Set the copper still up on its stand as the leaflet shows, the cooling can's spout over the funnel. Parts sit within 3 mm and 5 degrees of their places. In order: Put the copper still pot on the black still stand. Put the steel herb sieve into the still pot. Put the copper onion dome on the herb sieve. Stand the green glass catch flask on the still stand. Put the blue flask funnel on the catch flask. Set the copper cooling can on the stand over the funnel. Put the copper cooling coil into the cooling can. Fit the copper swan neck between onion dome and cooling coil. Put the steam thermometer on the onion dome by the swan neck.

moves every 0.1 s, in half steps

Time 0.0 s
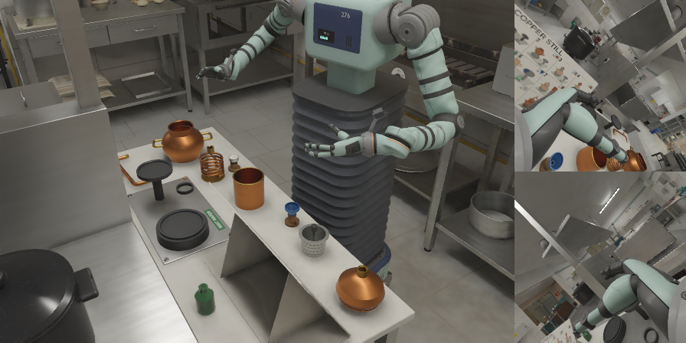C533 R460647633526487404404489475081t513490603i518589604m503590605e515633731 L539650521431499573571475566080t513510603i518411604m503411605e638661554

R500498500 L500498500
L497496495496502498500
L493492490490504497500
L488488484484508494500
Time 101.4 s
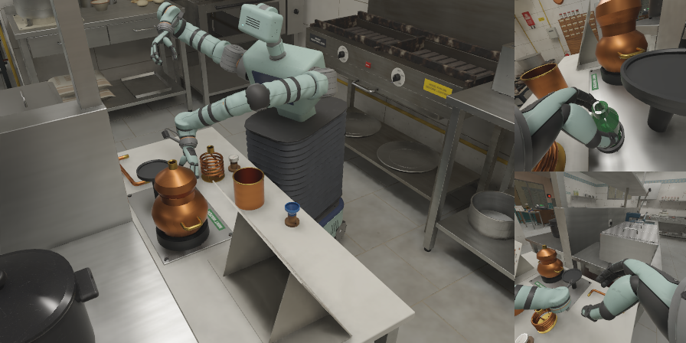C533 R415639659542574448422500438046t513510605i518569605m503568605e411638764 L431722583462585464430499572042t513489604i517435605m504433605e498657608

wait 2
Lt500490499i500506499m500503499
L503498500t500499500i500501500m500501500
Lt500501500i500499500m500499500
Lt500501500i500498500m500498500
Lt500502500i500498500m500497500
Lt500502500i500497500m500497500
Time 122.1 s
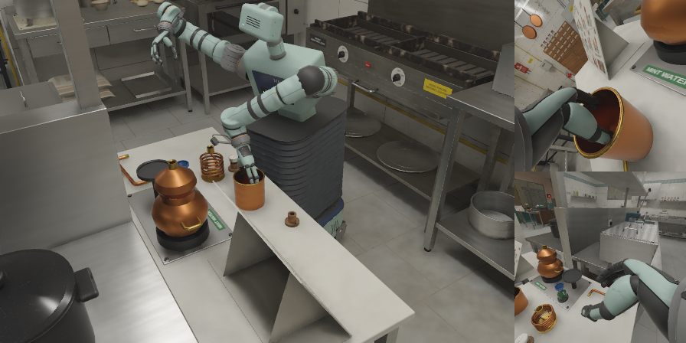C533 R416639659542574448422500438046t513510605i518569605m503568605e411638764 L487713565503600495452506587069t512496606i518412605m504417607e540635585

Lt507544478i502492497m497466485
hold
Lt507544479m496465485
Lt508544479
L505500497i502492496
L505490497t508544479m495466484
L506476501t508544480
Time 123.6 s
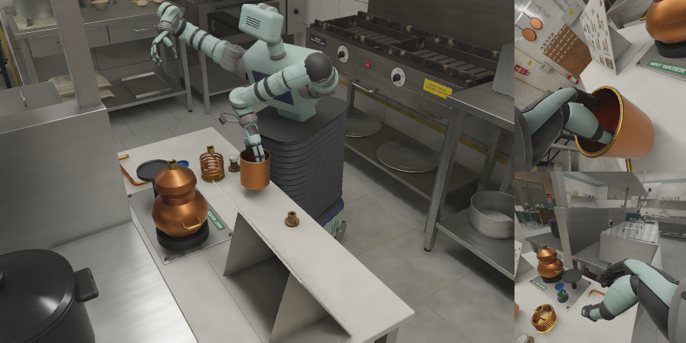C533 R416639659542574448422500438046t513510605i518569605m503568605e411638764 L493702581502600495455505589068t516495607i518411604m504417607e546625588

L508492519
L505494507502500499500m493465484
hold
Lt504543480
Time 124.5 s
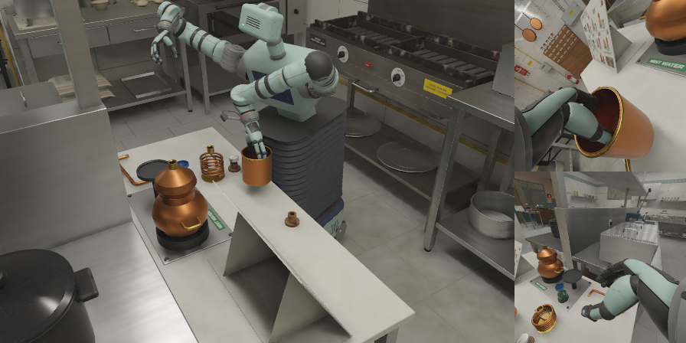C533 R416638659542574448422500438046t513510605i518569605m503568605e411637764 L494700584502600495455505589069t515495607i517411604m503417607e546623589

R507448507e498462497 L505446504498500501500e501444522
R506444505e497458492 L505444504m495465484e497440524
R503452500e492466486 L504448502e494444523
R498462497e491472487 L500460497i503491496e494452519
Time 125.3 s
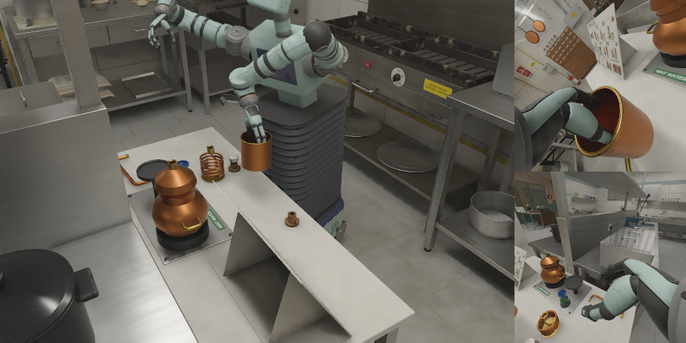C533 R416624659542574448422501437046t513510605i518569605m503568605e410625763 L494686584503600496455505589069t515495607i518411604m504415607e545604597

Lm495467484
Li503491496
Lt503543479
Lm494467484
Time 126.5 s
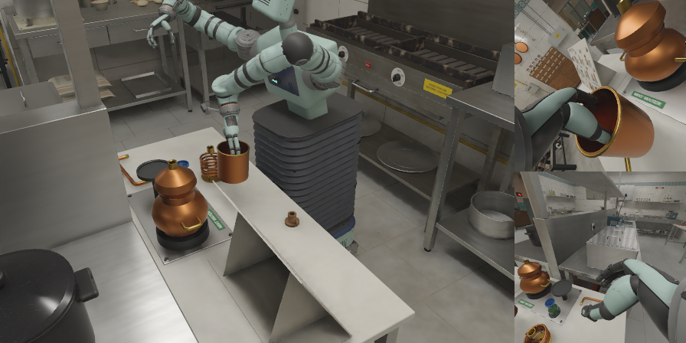C533 R414624657529575440410501457046t513510605i518569605m503568605e432626760 L474687566501600495476505597069t513494607i518411604m503415607e526604568

B521537455
Lt503544480m495467485 B515527468
B508514484
Li501492496m496466484
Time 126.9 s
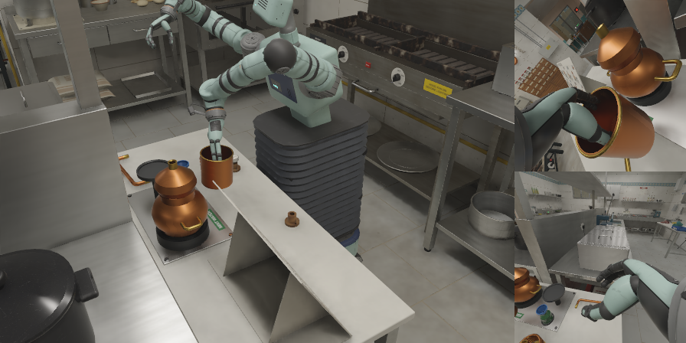C533 R413624656523575438406501466046t513510605i518569605m503568605e442626758 L463687560501600495486505599069t512495607i518411604m503416607e515604557

hold
hold
R502498499 Lt504543480m496465484
hold
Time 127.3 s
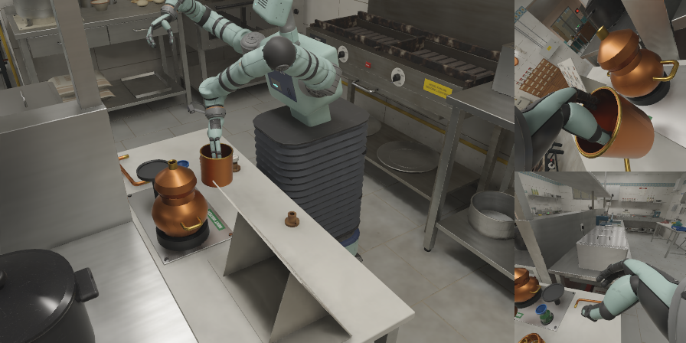C533 R413624658523574437406500466046t513510605i518569605m503568605e441626758 L463686562501600495486505599069t512495607i518411604m503415607e515604557

hold
hold
Lt505543480
hold
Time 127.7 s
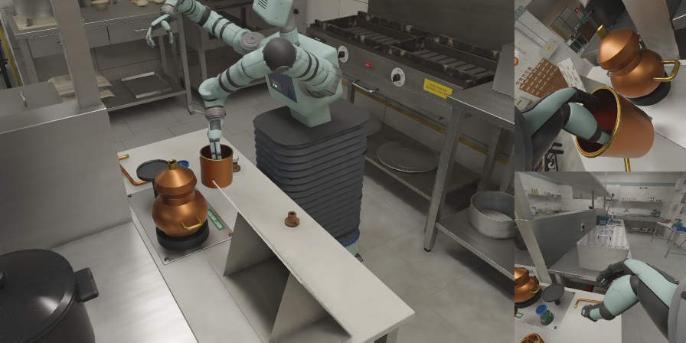C533 R413624658523574437406501466046t513510605i518569605m503568605e441626758 L463686561501600495486505599069t512494607i518411604m503415607e515604557

L503498500
Lt506542481i500492497m497466484
L496492501500502500500
L483486504500508500500
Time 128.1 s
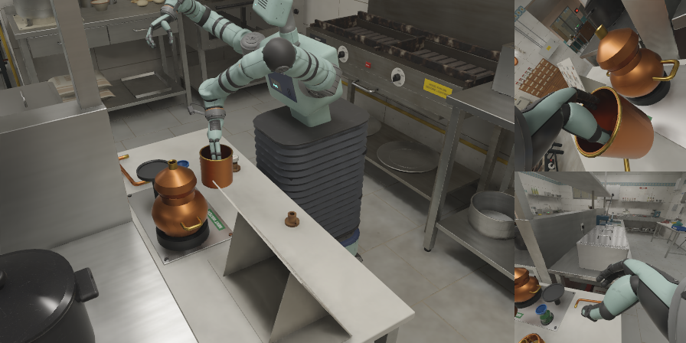C533 R413624658523574437406501466046t513510605i518569605m503568605e441626758 L463687561501600495487505599069t512495607i518410604m503415607e515604558

L469482507500514500500
L456478511500518500500t507541482
L444474515500522500500
L434472514500526500500
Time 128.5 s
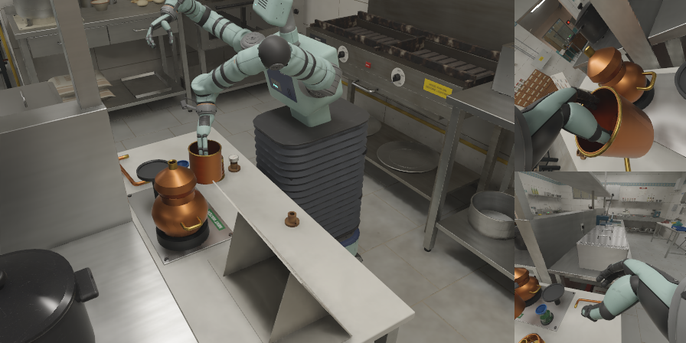C533 R413624658523574437406501466046t513510605i518569605m503568605e441626758 L452683564501600495500505600069t513494607i518410604m503414607e511603561

L425468516500528500500i500494497
L418466519500532500500
L413470519498534501500
L413476519498536501500i500495498m497466484
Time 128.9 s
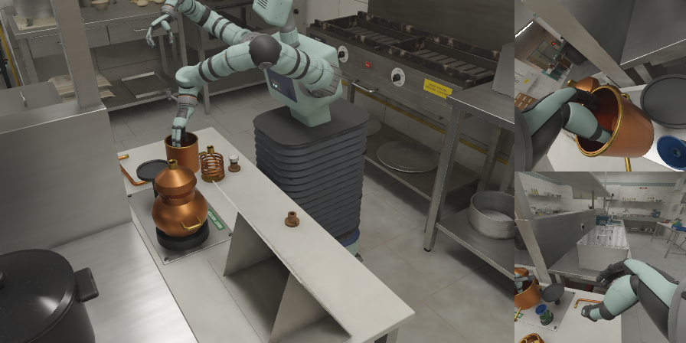C533 R413624658523574437406501466046t513510605i518569605m503568605e441626758 L434677568501600495524505597069t514494607i518409603m503414607e504605567

L418482519500534500500t505541482
L424486517500530500500i500496498
L433492516500528503500i500498499
L445500512500524503500t504541482i501500500m497466484
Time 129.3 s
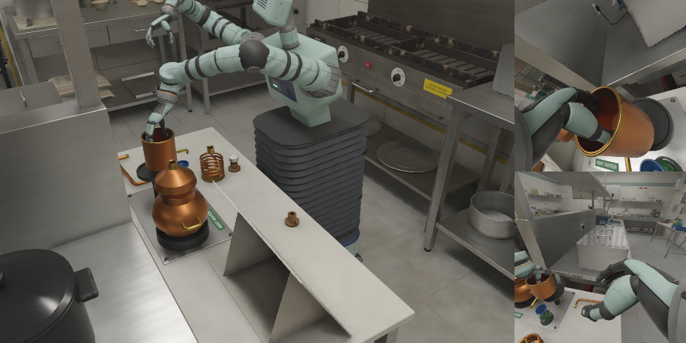C533 R413624658523574437406501466046t513510605i518569605m503568605e441626758 L416675572501600494546505589069t514494607i518409603m504414607e496610573

L461508508500516503500i500503501
L482518503500508503500i500505502
L496514501i500503502
L503506500t504541482i500500501m497467484
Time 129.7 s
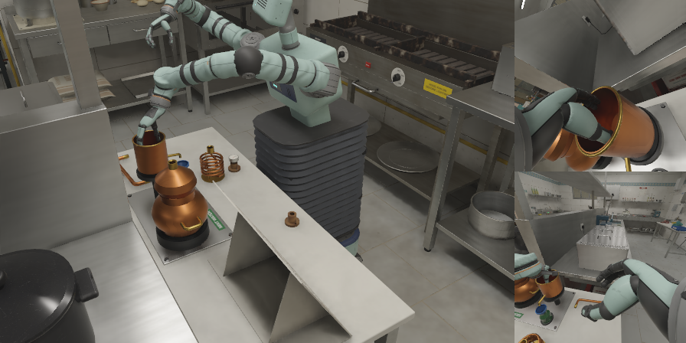C533 R413624658523574437406501466046t513510605i518569605m503568605e441626758 L410679573500600494553505585068t513494607i518413604m504414607e493615575

Lt503541482i500498500
hold
L503494500500502500500
hold
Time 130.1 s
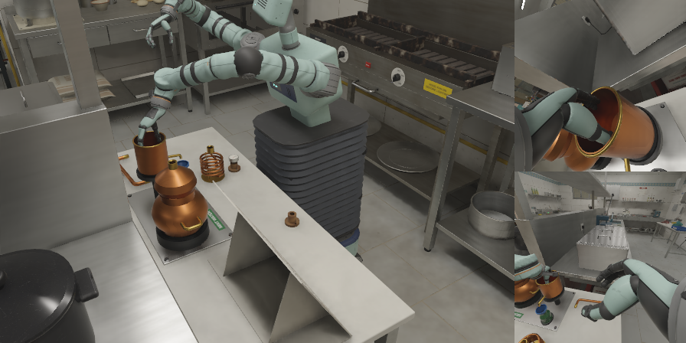C533 R413624658523574437406501466046t513510605i518569605m503568605e441626758 L410679573500600494553505585069t512495607i518411604m504415607e493615575

hold
hold
hold
L504494499500498500500m496466484
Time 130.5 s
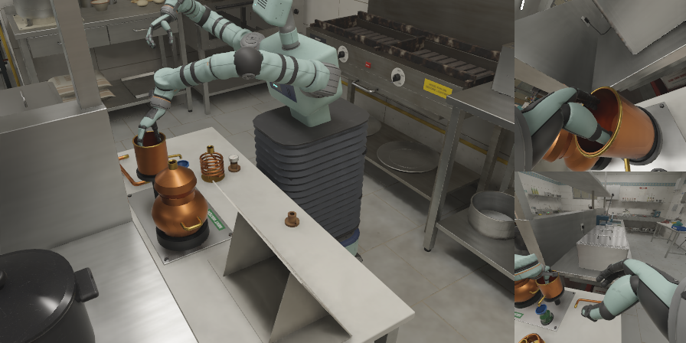C533 R413624658523574437406501466046t513510605i518569605m503568605e441626758 L410679573500600494553505585069t512495607i518411604m504415607e493615575

L503496500500496500500
L503498500499494498500
L503498500499492498500t505541482
L503498500497494500500
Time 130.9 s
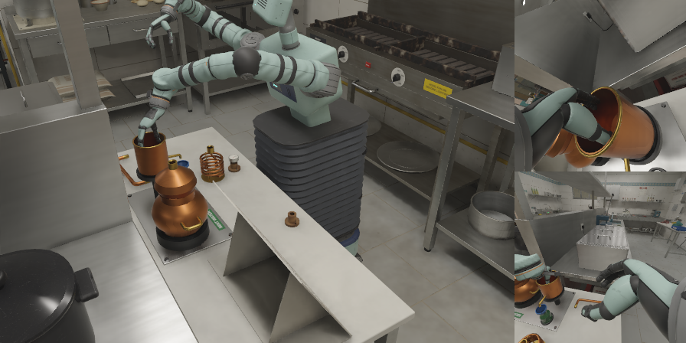C533 R413624658523574437406501466046t513510605i518569605m503568605e441626758 L410680573501600493549505587069t512495607i518411604m503415607e492615576

L503498500497494500500m497466484
L503500500499496498500
L503504500
L504504499t505541482
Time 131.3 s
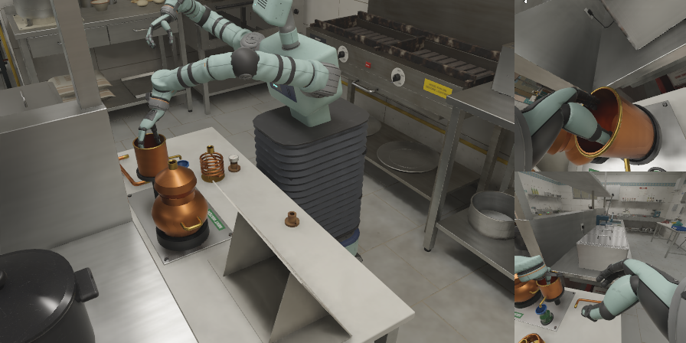C533 R413624658523574437406501466046t513510605i518569605m503568605e441626758 L410681573503600492547505588069t512495607i518411604m503415607e490616578

L504504499
L504504499
L503504500
L503502500
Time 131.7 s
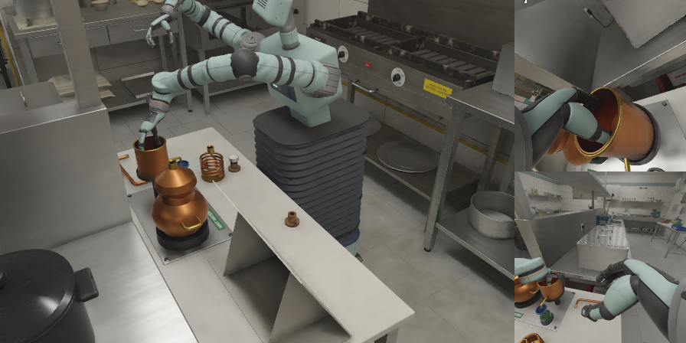C533 R413624658523574437406501466046t513510605i518569605m503568605e441626758 L410683573502600492547506588069t512494607i518411604m503415607e490617578

Lt506541482
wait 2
L502500496t502518495i500504501m499490496
L501500494t501505497i500510501m500504498
L500500493t501501498i500512501m500508499
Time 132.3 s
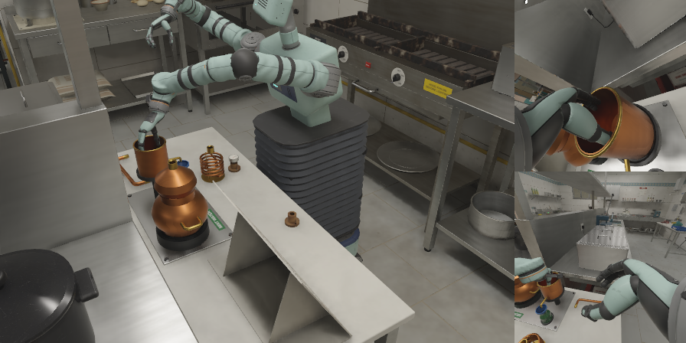C533 R413624658523574437406501466046t513510605i518569605m503568605e441626758 L410683573502600492547506588062t513492607i518416605m503419606e490618578

L501500494t500501498i500512500m500511499
L502498496t500497499i500511500m500512500
Lt500494499i500511500m500512500
L503496498t500493500i500510500m500505500
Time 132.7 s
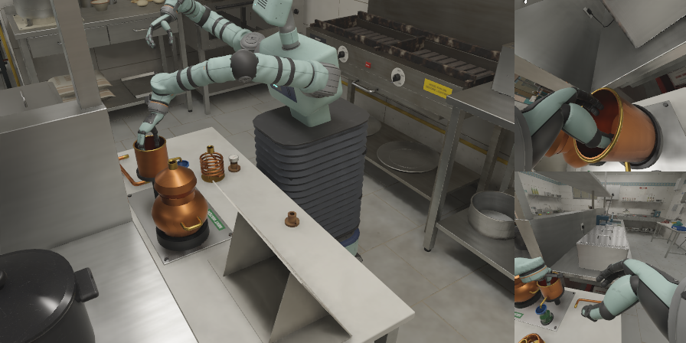C533 R413624658523574437406501466046t513510605i518569605m503568605e441626758 L409683572503600492547506588045t513489605i518430606m503433605e490618578

Lt500497500i500504500m500504500
Lt500501500m500501500
L504496499t501488498i500508499m500506499
R505500497t500502500i500499500 L504494499t500498500i500502500m500501500
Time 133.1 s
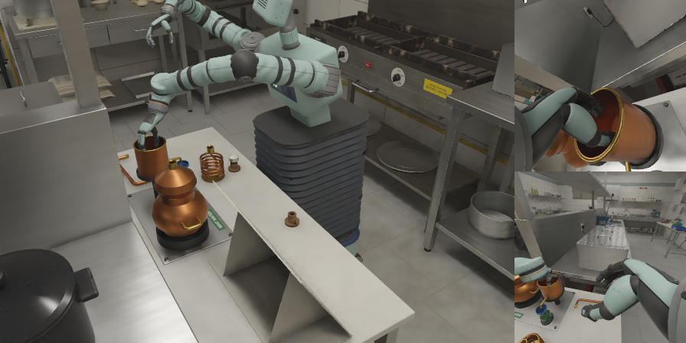C533 R413624658523574437406501466046t513510605i518569605m503568605e441626758 L409683572502600492547506588036t513485604i518436606m503437605e490618577

R512514486501494502500t500501500m500499500 L503480500t500491499i500507499m500503499
R519532475501488502500t500501500 L503464500t499504500i500498500m500498500
R526548464501486502500 L507446500i500498500
R532560455502482503500 L512434496502502503500
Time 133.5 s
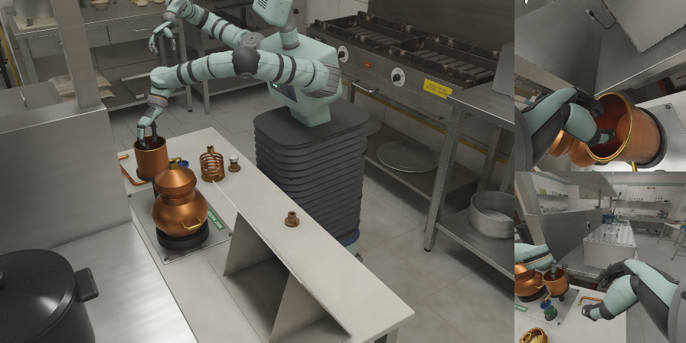C533 R415630654526575439408500461045t513511605i518568605m503568605e439628756 L410678572502600492547506588029t513481604i518440605m503438605e491614578

R538570446502478503500 L539436482509506509500
R540576442504476502500 L569442469513510515500
R542576438504476502500 L586450459518512519500
R542576441502476503500 L594456456521514519500
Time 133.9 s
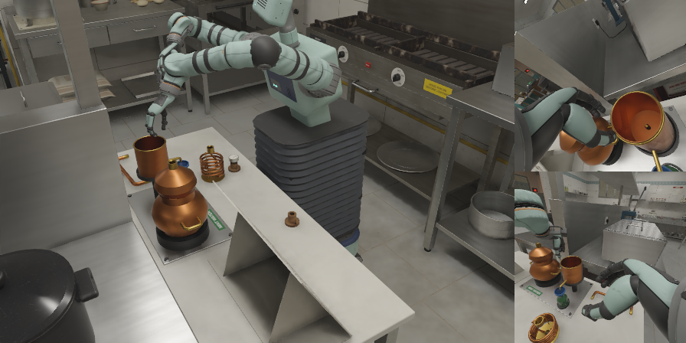C533 R424648641535577447417500444044t513511605i518568605m503567605e432636749 L421664567491600501553504585035t512484604i518437605m503437605e508604563

R540578442502476503500 L597458457521514519500
R540578442504478502500 L593458459522514521500
R539576444504478502500 L593460459522514521500
R539578444502476503500 L594462456521516519500
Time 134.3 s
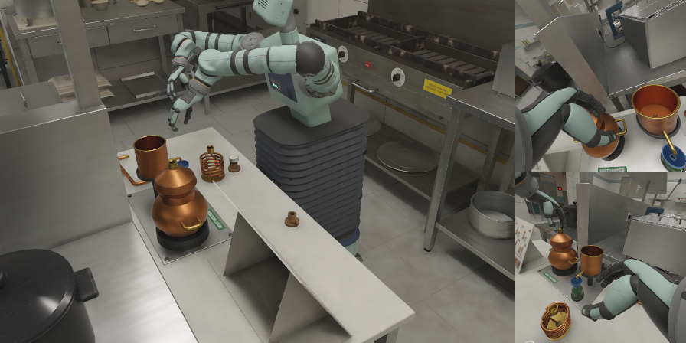C533 R433666628543579456429500430044t513511605i518568605m503567605e425647737 L441655558476595519561500579035t512484604i518437605m503437605e538605546

R539578444502476503500 L595460455521516519500
R540574445502478503500 L594460456521516519500
R536566450502480503500 L592462457521514519500
R529558458502484503500 L589462460521514519500
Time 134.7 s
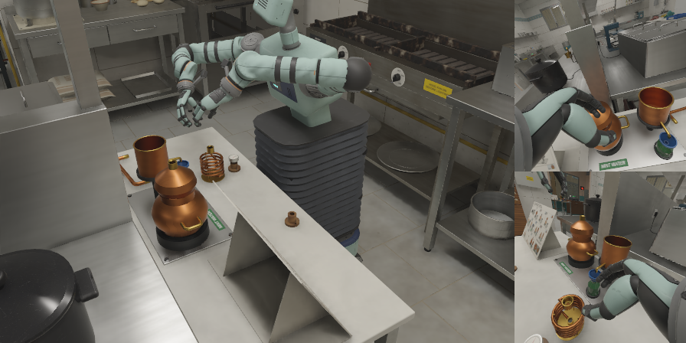C533 R441684616548581466442500418044t513511605i518568605m503567605e422657723 L461647548464586536570499571035t512484604i518437605m503437605e567615540

R523544469502488503500 L581466465520514518500
R517530479501490502500 L569470469516512516500
R508516490 L554474476512510514500
R502504499 L540480484509508509500
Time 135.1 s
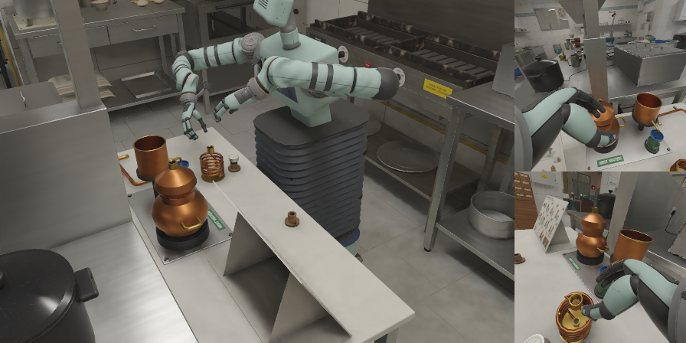C533 R445692610549582471448501414044t513511605i518568605m503567605e422662717 L476640542458576549576501565035t512484604i518437605m503437605e585623543

R501498502498500501500 L521488492505504504500
hold
L501498502
hold
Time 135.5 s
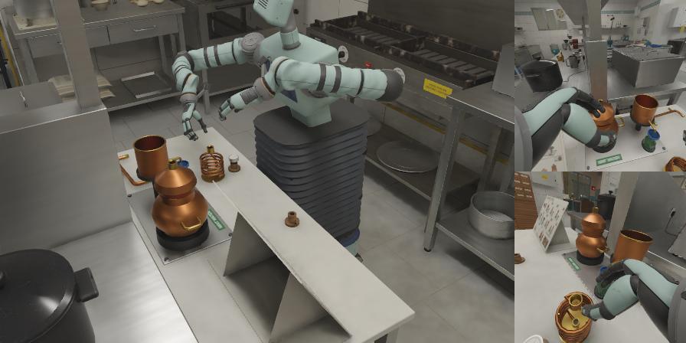C533 R445692610549582471449500414044t513511605i518568605m503567605e422662716 L479639540457574551577500563035t512484604i518437605m503437605e587624544

hold
hold
R501496504 L501496504
L500496507
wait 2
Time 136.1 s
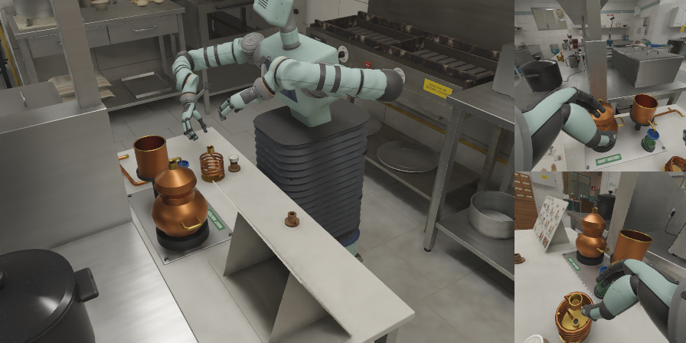C533 R445692610549582471449500414044t513511605i518568605m503567605e422662717 L478639541457574551577500563035t512484604i518437605m503437605e587624544

hold
R509510499
R517524493
R522532489500498500500
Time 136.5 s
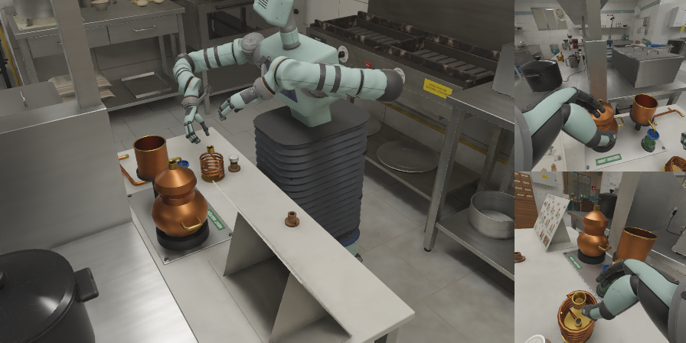C533 R447695609549582471449500414044t513511605i518568605m503567605e422664715 L478639541457574551577500563035t512484604i518437605m503437605e587624544

R525536490
R523532491
R519528492
R515522494
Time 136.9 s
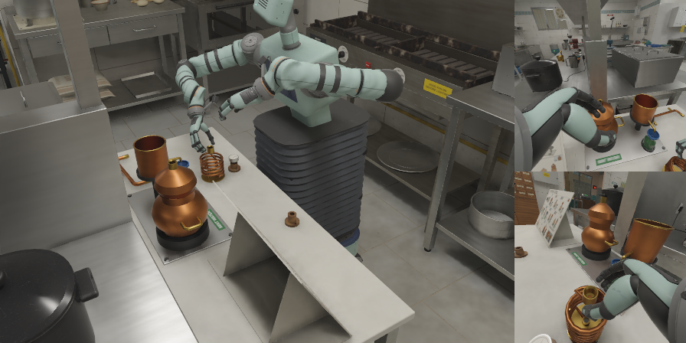C533 R451703606549582471449500414044t513511605i518568605m503567605e424669712 L478639541457574551577500563035t512484604i518437605m503437605e587624544

R512514496
R507506500
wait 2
Rt500503500i500497500m500497500
Rt500505500i500495500m500495500
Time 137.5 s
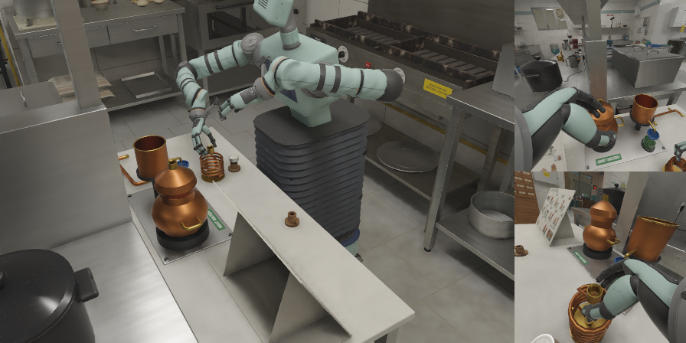C533 R453705606549582471449500414044t513511605i518567605m503567605e424671711 L478639541457574551577500563035t512484604i518437605m503437605e587624544

hold
Rt500505500i500495500m500495500
Rt500504500i500496500m500495500
Rt500504500i500496500m500495500
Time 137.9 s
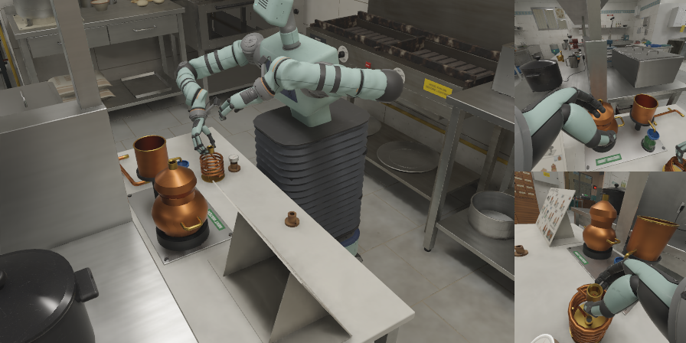C533 R453705606549582471449500414032t513517605i518561605m503561605e424671711 L478639541457574551577500563035t512484604i518437605m503437605e587624544

Rt500504500i500496500m500495500
Rt500505500i500496500m500495500
Rt500505500i500496500m500495500
Rt500505500i500496500m500495500
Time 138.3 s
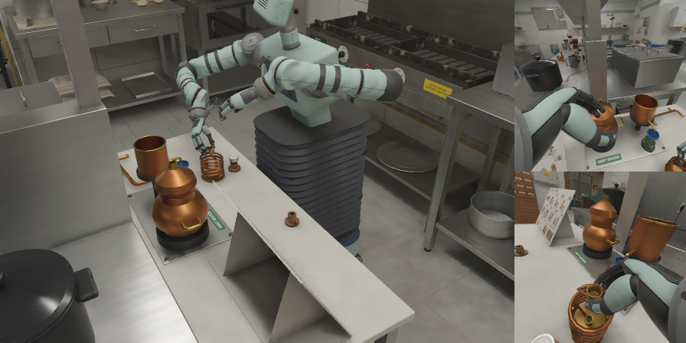C533 R453705606549582471449500414023t513521605i518557605m503555605e424671711 L478639541457574551577500563035t512484604i518437605m503437605e587624544

Rt500500499i500496500m500495500
Rt500507498i500497499m500498499
Rt501514496i499494498m501497498
Rt502520494i499491497m501496497
R501494502
R501482502i500490497m500494498
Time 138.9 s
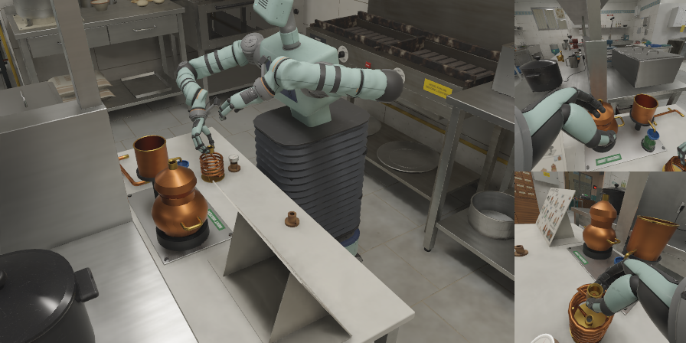C533 R453705606549582471449500414019t513523604i518556605m504554605e424671711 L478639541457574551577500563035t512484604i518437605m503437605e587624544

R500466500
R496450498500502500500t502517495
R490438497500504500500
R482426488500506500500
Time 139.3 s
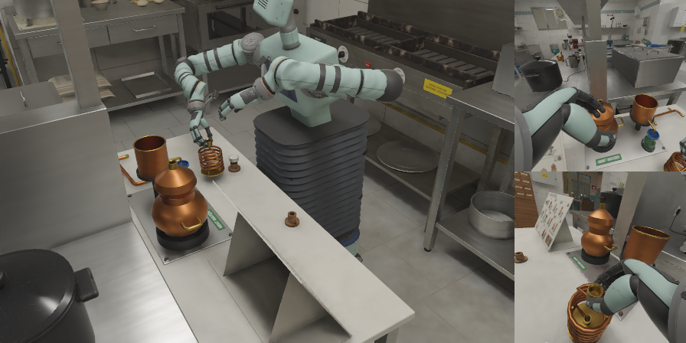C533 R452697605549582471448500414019t513523604i518555605m503554605e422665710 L478639541457574551577500563035t512484604i518437605m503437605e587624544

R475420481499510498500
R467412477499514498500
R463408475500514500500
R462406473498514501500
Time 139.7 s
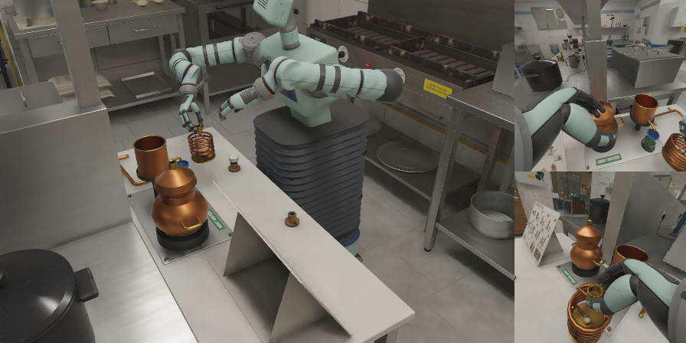C533 R444677599547582466440501420019t513523604i518555605m503554605e421654705 L478639541457574551577500563035t512484604i518437605m503437605e587624544

R463406472498514501500
R463406472500516500500
R462406473500516500500
R459408473498516501500
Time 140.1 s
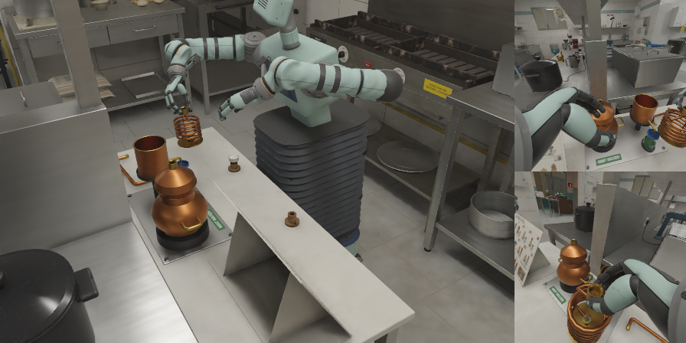C533 R435657592543582461432501427019t513523604i518555605m503554605e421641698 L478639541457574551577500563035t512484604i518437605m503437605e587624544

R457412469498516501500
R450424464498520501500e516460450
R443438457498524501500
R437466452498526501500
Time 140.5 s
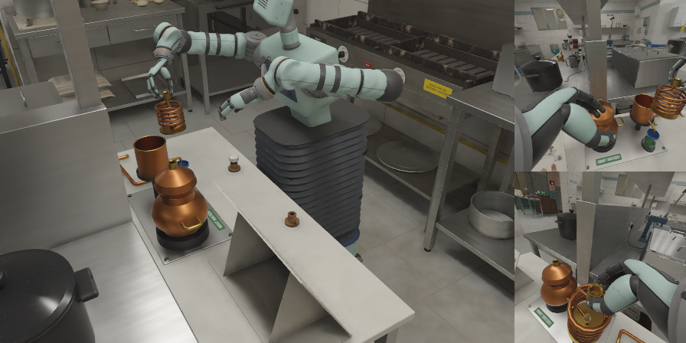C533 R424641583537582455422501438019t513523604i518555605m503554605e425631688 L478639541457574551577500563035t512484604i518437605m503437605e587624544

R434490451500526503500
R441506458500524503500
R455514468498520501500
R473520482 L501496504
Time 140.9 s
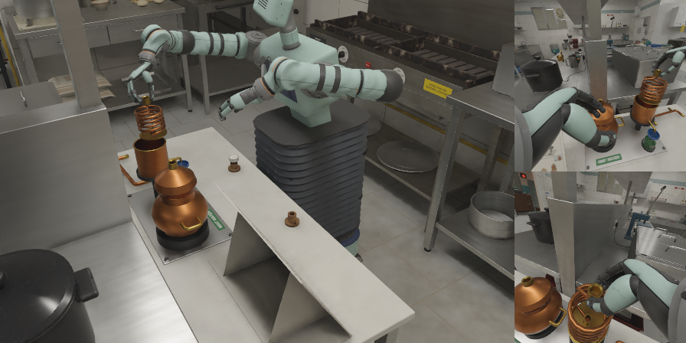C533 R411642573529582450413501451019t513523604i518555605m503554605e429629678 L478639541457574551577500563035t512484604i518437605m503437605e587624544

R488524494500506503500
R496516501
R500504503498502501500
hold
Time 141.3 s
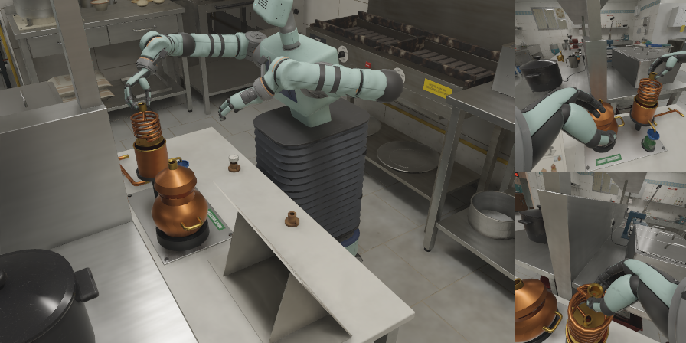C533 R409646572527582449411500454019t513523604i518555605m503554605e429631677 L478639541457574551577500563035t512484604i518437605m503437605e587624544

hold
hold
hold
R502498506
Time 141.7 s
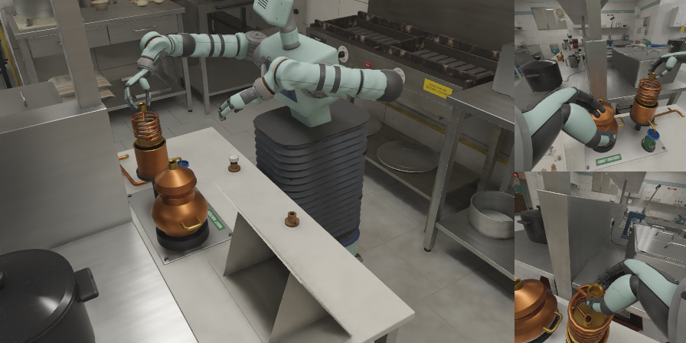C533 R409646572527582449411500454019t513523604i518555605m503554605e429631677 L478639541457574551577500563035t512484604i518437605m503437605e587624544

R502498506501500502500
R503498505
R503500505501500504500
R502500506
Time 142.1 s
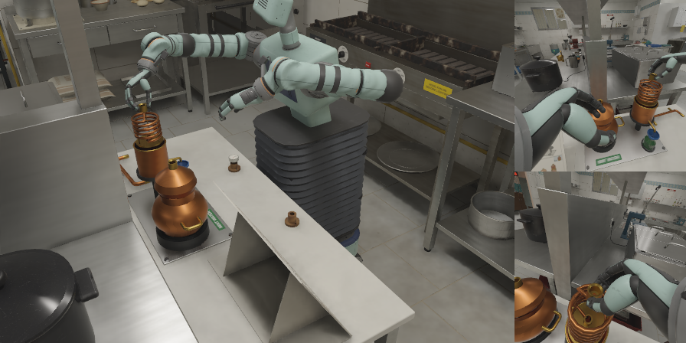C533 R409647572525583450411499454019t513523604i518555605m503554605e429631677 L478639541457574551577500563035t512484604i518437605m503437605e587624544

R502500506
R502506506t502516496i499489497m501493497
R502514503
R502522503
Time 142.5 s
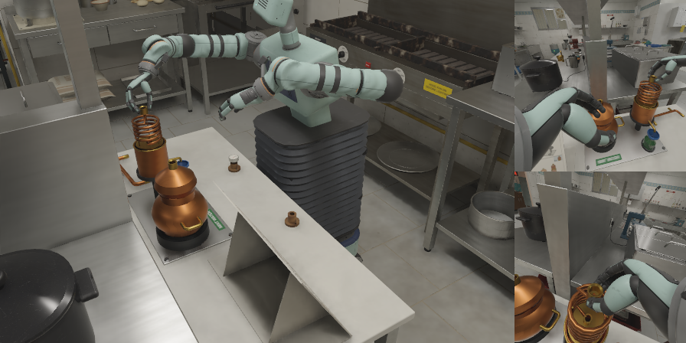C533 R409649572525583450411499454019t513523604i518555605m503554605e429633678 L478639541457574551577500563035t512484604i518437605m503437605e587624544

R501530504
R501538504
R502542503
R501546504
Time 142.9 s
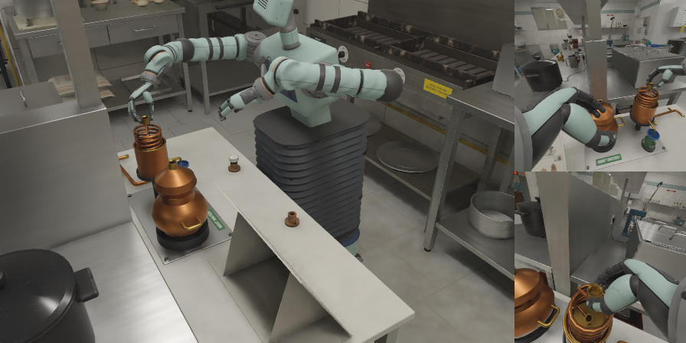C533 R409658572525583450411499454019t513523605i518555605m504554605e427638679 L478639541457574551577500563035t512484604i518437605m503437605e587624544

R501546504e497538500
R502542503
R502538503
R502530503
